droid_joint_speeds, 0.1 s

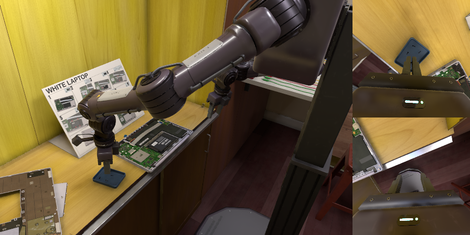R joints -18 25 -24 113 -31 -78 81, 324 -152 845, 16 -6 -99, -32 -95 0, 50. L joints 45 45 -66 57 -62 -19 -47, 496 376 808, 1 0 -100, 68 -73 1, 4. Torso joints 871. Base. Camera -65 881 1501, 42 -73 -54, -85 -52 5

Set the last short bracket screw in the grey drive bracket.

[0.00, 0.00, 0.00, 0.00, 0.00, 0.00, 0.00, 0.54, -0.36, 0.39, -0.04, 1.11, 0.72, -0.33, -0.01, 0.95, 0.000, 0.000, 0.000, 0.00]
